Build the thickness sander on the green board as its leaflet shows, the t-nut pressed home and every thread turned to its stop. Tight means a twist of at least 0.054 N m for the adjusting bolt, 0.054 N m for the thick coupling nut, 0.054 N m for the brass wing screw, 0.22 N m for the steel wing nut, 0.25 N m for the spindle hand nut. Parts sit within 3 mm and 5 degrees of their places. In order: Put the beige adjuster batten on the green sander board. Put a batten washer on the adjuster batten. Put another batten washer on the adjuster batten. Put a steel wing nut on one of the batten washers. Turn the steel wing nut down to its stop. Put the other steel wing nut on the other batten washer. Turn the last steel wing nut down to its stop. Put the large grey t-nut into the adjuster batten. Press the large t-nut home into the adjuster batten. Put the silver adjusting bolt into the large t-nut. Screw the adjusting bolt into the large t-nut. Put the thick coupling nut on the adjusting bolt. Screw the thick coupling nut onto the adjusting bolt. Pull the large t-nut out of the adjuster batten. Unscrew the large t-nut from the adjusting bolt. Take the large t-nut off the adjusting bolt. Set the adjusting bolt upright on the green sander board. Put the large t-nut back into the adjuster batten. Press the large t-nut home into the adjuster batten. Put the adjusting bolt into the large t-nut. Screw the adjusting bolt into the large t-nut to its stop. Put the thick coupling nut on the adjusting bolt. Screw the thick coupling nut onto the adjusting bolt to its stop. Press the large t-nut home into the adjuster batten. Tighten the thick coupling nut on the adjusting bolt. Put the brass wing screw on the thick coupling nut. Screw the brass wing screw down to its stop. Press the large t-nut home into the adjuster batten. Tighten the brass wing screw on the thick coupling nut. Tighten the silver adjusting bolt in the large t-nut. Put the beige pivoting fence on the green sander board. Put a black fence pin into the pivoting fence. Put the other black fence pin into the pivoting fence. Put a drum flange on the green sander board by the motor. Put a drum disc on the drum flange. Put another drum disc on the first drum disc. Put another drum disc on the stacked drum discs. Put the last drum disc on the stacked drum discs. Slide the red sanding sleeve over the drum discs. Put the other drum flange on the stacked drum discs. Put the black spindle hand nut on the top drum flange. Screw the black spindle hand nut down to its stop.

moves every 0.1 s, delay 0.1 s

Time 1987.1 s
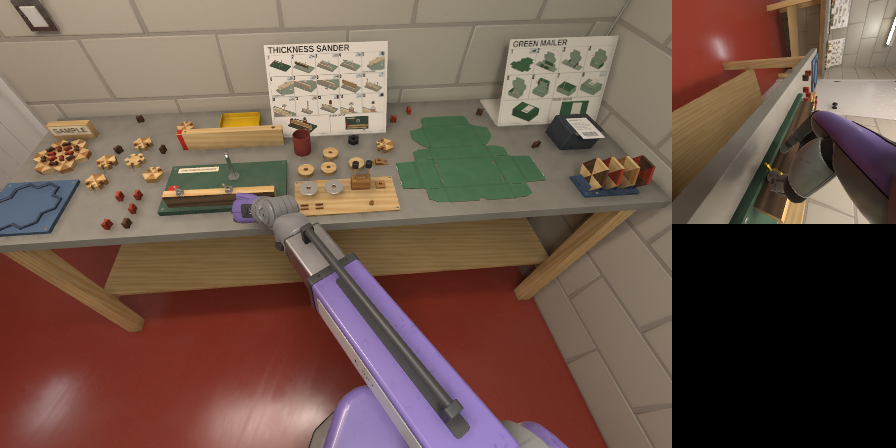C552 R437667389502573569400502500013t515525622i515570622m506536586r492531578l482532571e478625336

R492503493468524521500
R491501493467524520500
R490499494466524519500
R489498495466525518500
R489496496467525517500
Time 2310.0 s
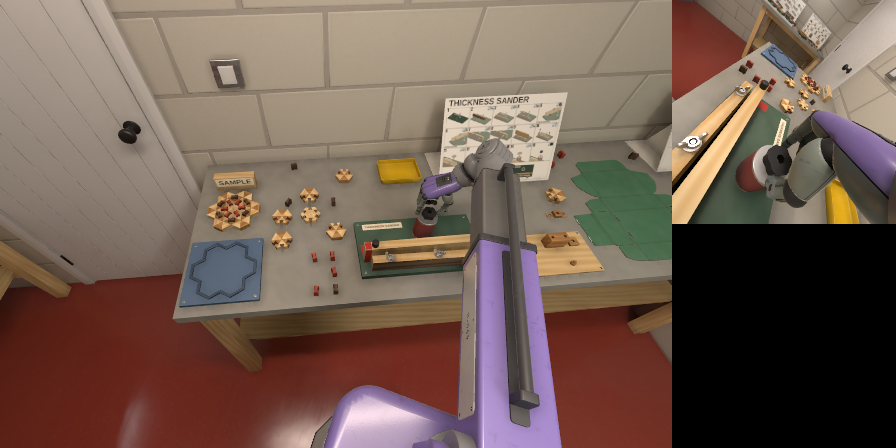C552 R562674395501600501400501500025t515517622i515578623m506537587r492531579l482532570e583622374

hold
R500499499
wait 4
Rt500502500i500502500
Rt500506500i500498500
Rt500509500i500495500
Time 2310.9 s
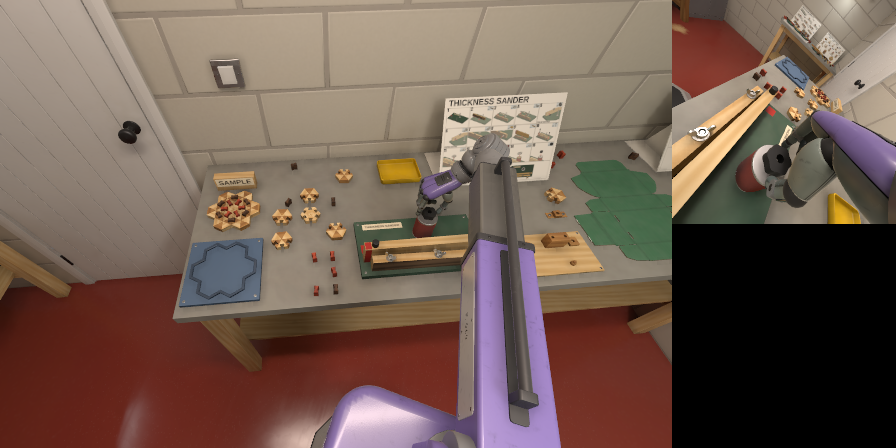C552 R562674395500600500400500491025t515517622i515578623m506537587r492531579l482532570e583623377

R501499499500501500500t500510500i500493500
Rt500498500i500494500
Ri500493500
Rt501509497i501486498m500499499r500500498l500500499
R500499499500504500500t501519495i502478496m500498496r500499496l501499497
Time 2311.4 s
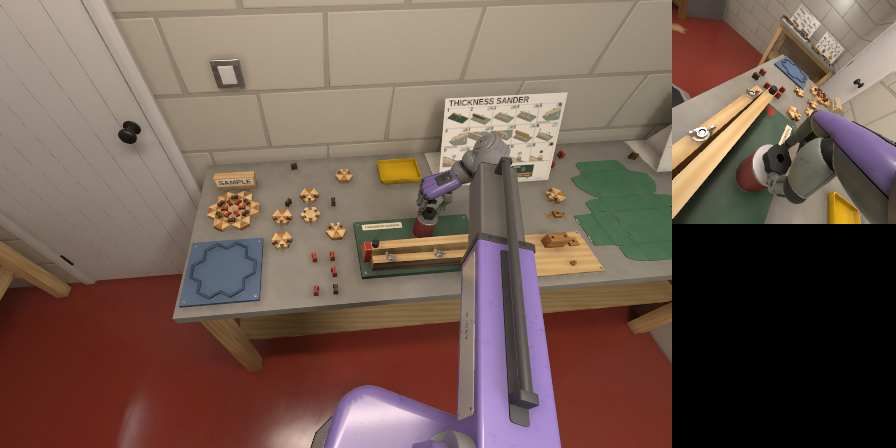C552 R562674395500600500400500491018t515521622i515572623m506537587r492531579l482532570e583623377

R501499499500521500500t502523493i503474494l502499496
R501499499500541500500t502520494i503478495m500498496r500499496l502499496
R501499498501553500500t501513497i502486497m500498496r500499496l502500496
R501499498501556500500t501516496i502483497m500498496r500499496l501499496
R500499498501557500500t502519495i502481496m500499496r500499496l501499496
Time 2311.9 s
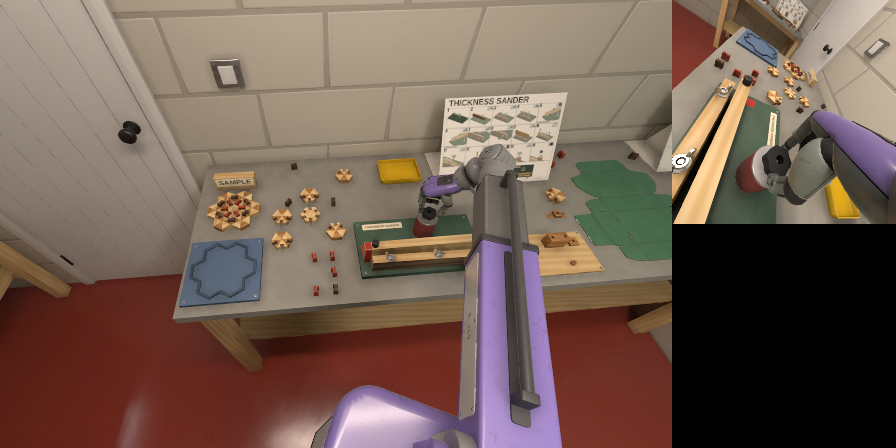C552 R562674395500600499407500537014t515522622i515569623m506534582r492530574l483531565e582622365

R500499499501557500500t503522494i503478495m501499496r500499496l501499496
R499499499501557499500t505525492i504475493m501499496r500499496
R499499499501557499500t506528491i505473493m500499496r500499496l500500498
R499499499501557499500t506529490i504473492m500499496r500499496
R498499499501557499500t507529490m500500496r500500496l500501499
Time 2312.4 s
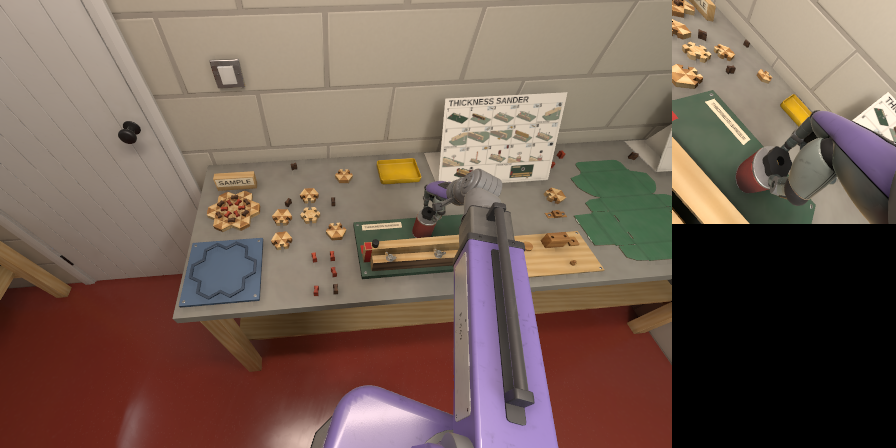C552 R563674395500600499479501598013t512522622i516568623m507532575r492528568l484530559e566622345

R498499499501557499500l500501499
R498499500501556499500
R498499501501557499500t509529490i505472492m500500498r500500497l500501499
R498499501501557499500
R498499502500558499500
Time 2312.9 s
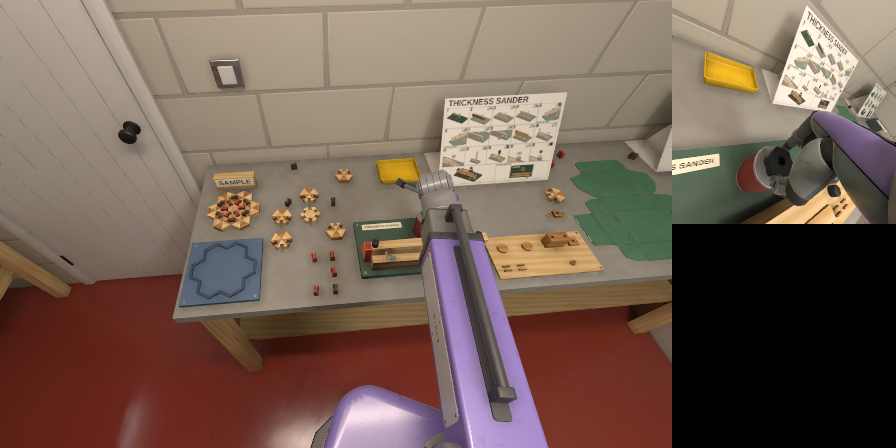C552 R563674395499600499569501572012t510523622i515569623m507532571r492528565l483531557e546622347

R498499502500558499500t511528490r499501498
R498499503499558499500
R498499503499556499500t513528490l501500501
R498499503499550499500
R499499503499542500500t507526491i502470491r500500499
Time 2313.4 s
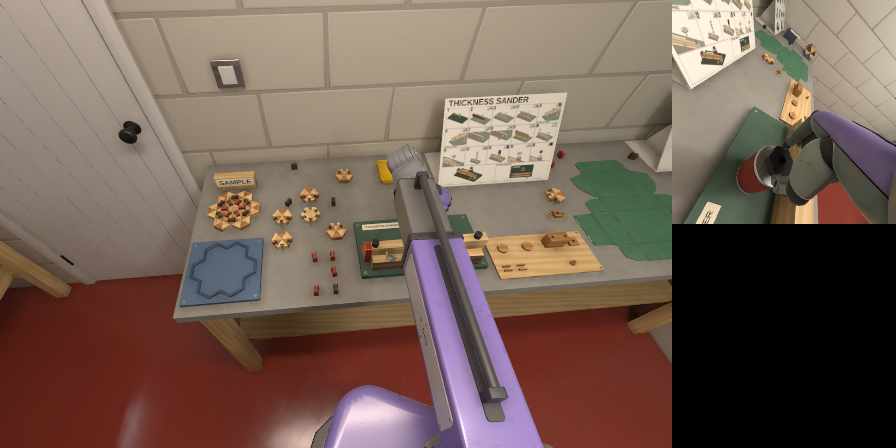C552 R563674395500600501598500482011t510524621i517570623m507532570r492529563l483531556e536623370

R500499504499525500500
R500498503499511500500
R500498502
R500498502500500501500
hold
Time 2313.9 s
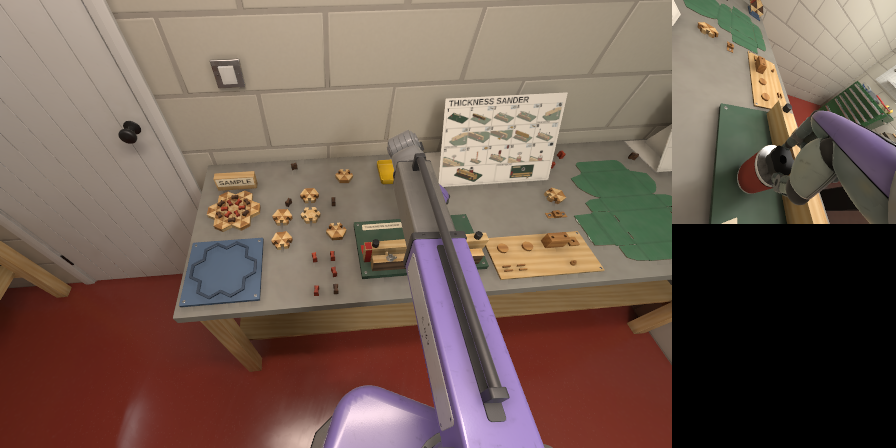C552 R563674395501600500584499445011t510526621i514571623m507532570r492529564l483531556e538623382

hold
Rt504512497i503484497r500500499
Rt500501500i499500500r499500500l500500499
Rt500499500i500501500r499500500l500500499
R500499501500497500500r500500499l500500501
R500499500500479500500t500499500i500499500r501500500l500500501
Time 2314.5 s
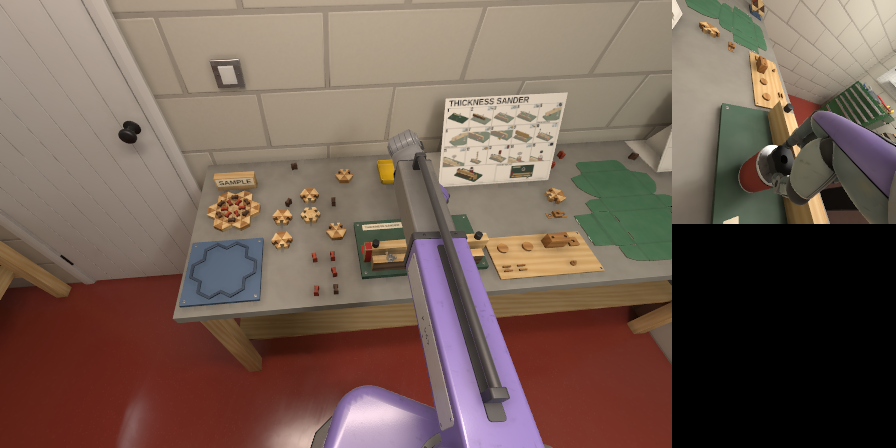C552 R563674395500600500584500446013t509525621i514575623m507532570r492529564l483531556e538623382

R501499499500458500500t500498500i500499500
R501499498500445500500t501495500i501503500m500500501r500500501
R501499498500443500500t503493500i501505499m500500506r499501507l500500506
R500499498500443500500t505494501m499502511r499501506l500500509
R501498498501442500500t504497501i500501500m499501508l500501510
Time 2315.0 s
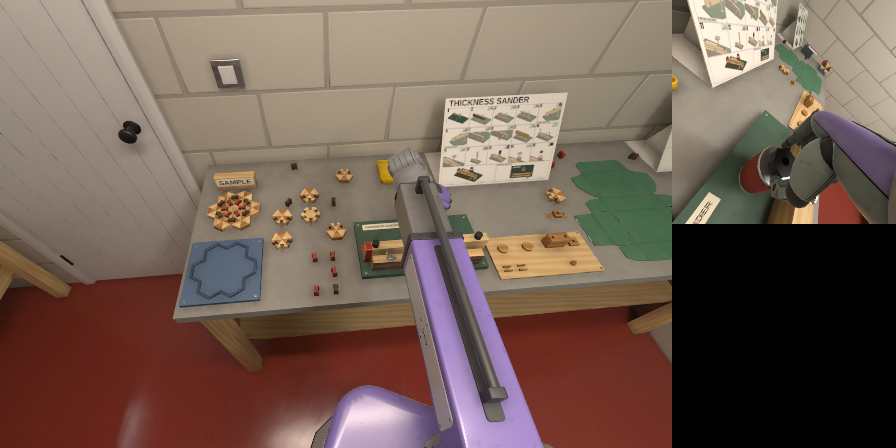C552 R563674395500600499598500519021t511519621i515578623m507532574r492529568l482531560e537623364

R501498499501443500500r500500505l500501505
R501499499501443501500i500498500m500501503r500500505l500502504
R500499499501443501500t501500500m500501503l500501502
R501499498501442501500m500501503r500501503l500501502
R502499498501442501500m500501503r499502502l500500503
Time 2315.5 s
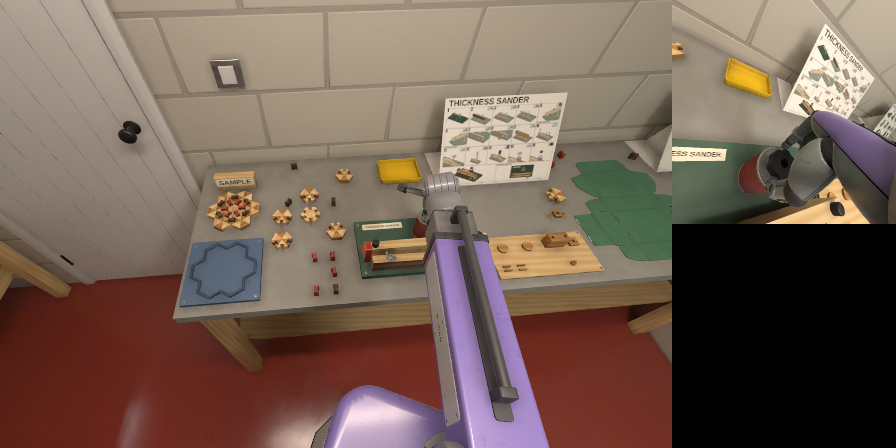C552 R562674395500600498538501593023t514517622i515578623m506534582r492530576l482532567e551622345

R502499499501443501500m500501503
R502498500501443501500t500501500m500501503r500501501
R501498500501443502500m500501502
R501498500500443502500m500502502l501500501
R501499499500443502500
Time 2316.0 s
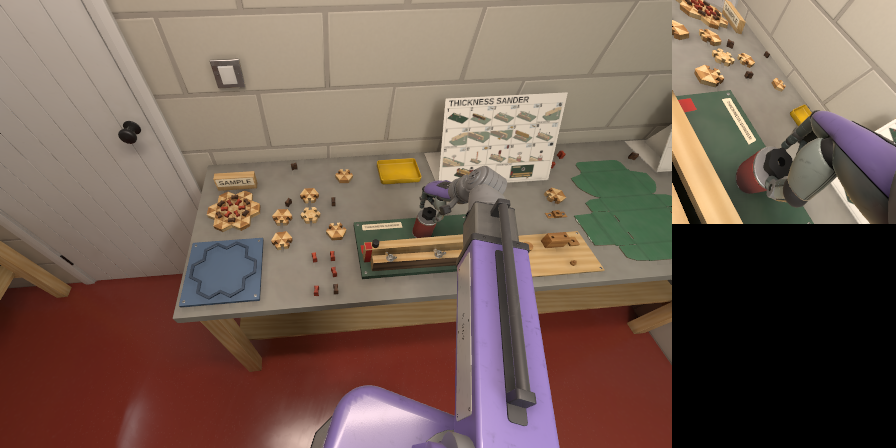C552 R562674395501600500444501583024t515517622i515577623m506535586r492532578l482532570e572622349

R501499500500442501500
R501499499499443501500
R500498499499449501500
R500498499499458501500
R501499499499474501500
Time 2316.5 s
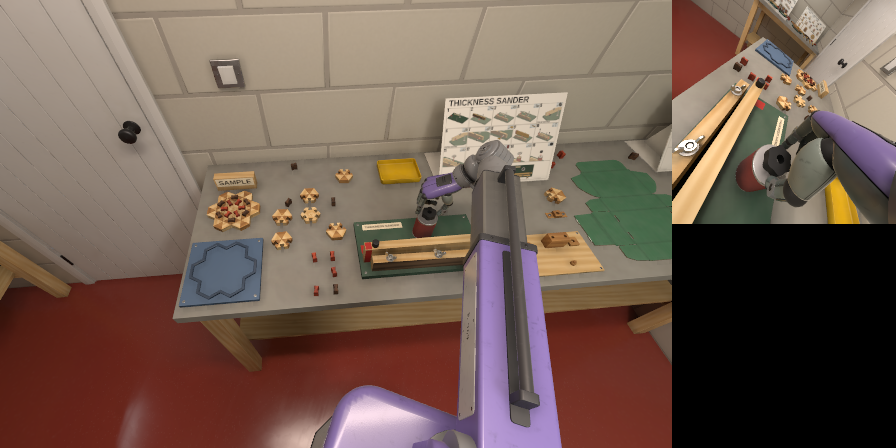C552 R562674395501600501400501505024t515517622i515577623m506537587r492532578l482532570e582623371

R501499499499489501500
hold
hold
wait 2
Ri500505500
Rt500504500i500501500
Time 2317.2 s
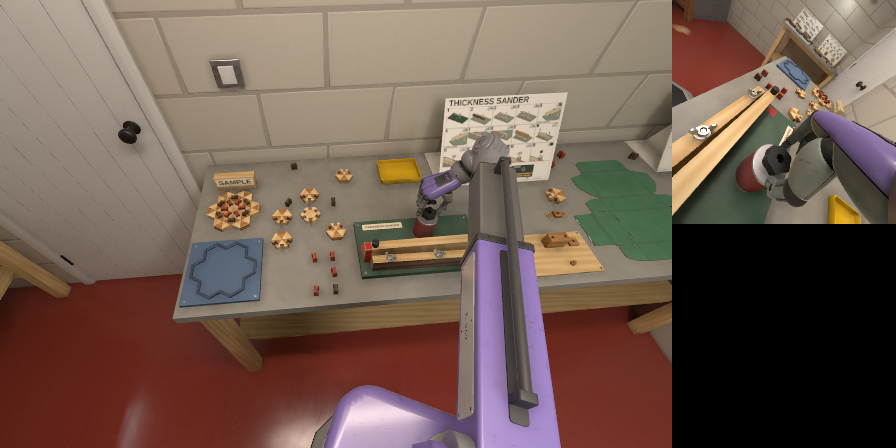C552 R562674395500600500401500489024t515517622i515577623m506537587r492532578l482532570e583623378

Rt500507500i500497500
R501499499500501500500t500510500i500492500
Rt500499500
Ri500494500
Rt500501499i500495499
